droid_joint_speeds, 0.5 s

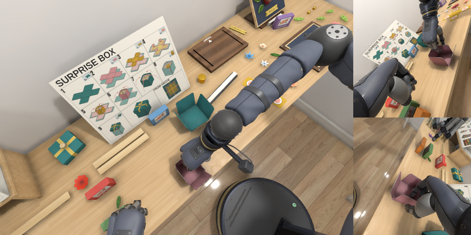R joints 89 23 -99 98 82 -52 10, 493 33 64, -4 -13 -99, 37 92 -14, 11, tips 15 28 125, 15 65 125, 6 44 74, -10 40 66, -21 39 60. L joints 33 48 -14 107 82 -78 -25, 529 242 143, 12 -17 -98, -56 80 -21, 0, tips 21 -44 81, 17 -48 125, 6 -43 75, -10 -40 66, -23 -39 60. Torso joints 635. Base. Camera 462 134 653, 29 -30 -91, -80 -59 -6

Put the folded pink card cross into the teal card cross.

[0.00, 0.00, 0.00, 0.00, 0.00, 0.00, 0.00, 1.00, 0.000, 0.020, 0.000, 0.002, -0.016, 0.000, 0.000, 0.000, 0.000, 0.000, 0.000, 0.000, 0.000, 0.000, 0.000, 0.00, 0.00, 0.00, 0.00, 0.00, 0.00, 0.00, 1.00, 0.000, 0.000, 0.000, 0.000, 0.000, 0.000, 0.000, 0.000, 0.000, 0.000, 0.000, 0.000, 0.000, 0.000, 0.000, 0.000, 0.000, 0.000, 0.000]
